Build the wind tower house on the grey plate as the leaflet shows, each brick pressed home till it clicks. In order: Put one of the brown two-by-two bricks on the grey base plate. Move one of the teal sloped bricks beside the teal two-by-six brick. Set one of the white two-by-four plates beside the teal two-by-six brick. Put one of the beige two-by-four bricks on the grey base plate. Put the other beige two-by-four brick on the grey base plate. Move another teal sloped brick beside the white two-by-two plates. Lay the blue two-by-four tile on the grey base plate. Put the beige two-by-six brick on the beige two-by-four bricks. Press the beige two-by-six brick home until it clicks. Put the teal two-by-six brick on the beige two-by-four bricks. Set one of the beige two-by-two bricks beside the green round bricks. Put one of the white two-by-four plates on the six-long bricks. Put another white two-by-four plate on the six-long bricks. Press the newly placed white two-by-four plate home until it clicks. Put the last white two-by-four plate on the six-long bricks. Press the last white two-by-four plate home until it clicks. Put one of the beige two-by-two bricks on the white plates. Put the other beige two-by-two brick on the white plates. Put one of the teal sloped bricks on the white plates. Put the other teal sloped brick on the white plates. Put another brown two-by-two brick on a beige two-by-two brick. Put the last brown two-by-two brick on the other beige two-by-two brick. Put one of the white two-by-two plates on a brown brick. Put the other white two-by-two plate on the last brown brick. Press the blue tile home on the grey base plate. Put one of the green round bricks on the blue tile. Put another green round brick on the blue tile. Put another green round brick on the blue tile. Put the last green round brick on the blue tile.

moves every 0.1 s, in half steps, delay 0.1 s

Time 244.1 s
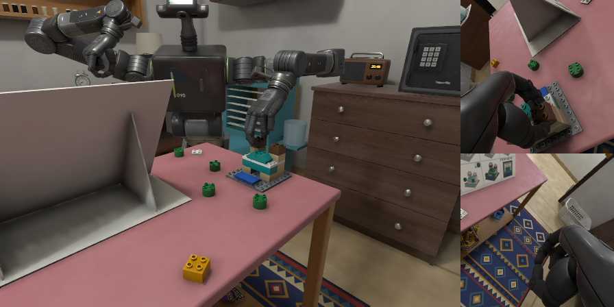C521 R400519470500600500447500415000t517540605i520554607m507545562r490543555l478542551e337487505 L522554422500600501569499572025t515473624i524433625m507433625r490457556l478458551e591508497

Rt502516490i503486490m500500502r500499502 L500526502
Rt503516490i502485489m500501499r500500499l500501499 L500526502
Rt502511494i499491495m500500497r499501497l500501498 L500526502502500500500
Rt502506497i501495497m500500497
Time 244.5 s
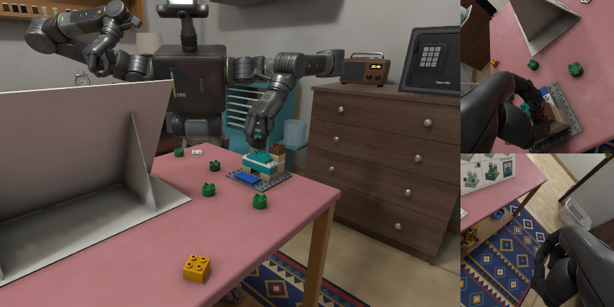C521 R400519471500600500447500415000t516542603i520551606m507545565r490542558l478541553e337487505 L522555422500600500569500572025t515474624i524434625m507434624r490457556l478458551e591509497

Rt502501499i501499499m500500497r500501498l500501498
Rt502497501i500503501m500501497r500501498
Rt501497501m500501500r500501500l500499500
Rm500499503r500499502l501499502 L502516502
